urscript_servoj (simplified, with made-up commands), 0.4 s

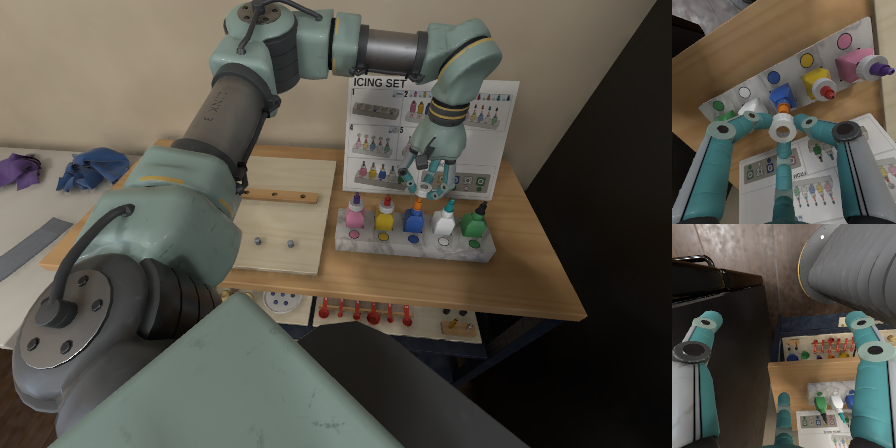R joints 155 48 -138 130 -80 88 124, 335 -254 1122, 0 0 -100, 0 100 0, 142, tips 0 -82 147, 71 41 147, -71 41 147. L joints 107 36 -103 93 -109 104 151, 530 196 1026, -1 0 -100, -63 78 0, 27, tips 0 21 146, 20 -12 146, -18 -10 146. Torso joints 370. Base. Head 41 49. Camera 85 51 1402, 50 43 -75, 65 -76 0
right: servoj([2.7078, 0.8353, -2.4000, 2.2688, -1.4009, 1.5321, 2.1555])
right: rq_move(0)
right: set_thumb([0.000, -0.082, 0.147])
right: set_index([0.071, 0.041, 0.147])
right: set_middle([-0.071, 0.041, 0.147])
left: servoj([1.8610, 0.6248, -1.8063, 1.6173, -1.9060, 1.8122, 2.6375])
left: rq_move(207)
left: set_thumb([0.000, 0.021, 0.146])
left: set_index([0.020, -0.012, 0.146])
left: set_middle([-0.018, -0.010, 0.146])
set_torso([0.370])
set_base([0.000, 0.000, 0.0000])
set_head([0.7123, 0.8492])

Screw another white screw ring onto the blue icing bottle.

left: servoj([1.8024, 0.6360, -1.8086, 1.6387, -1.9343, 1.7615, 2.6747])
left: rq_move(233)
left: set_thumb([0.000, 0.009, 0.141])
left: set_index([0.006, -0.003, 0.139])
left: set_middle([-0.003, -0.001, 0.139])
set_base([0.000, 0.000, 0.0002])
set_head([0.7098, 0.8494])
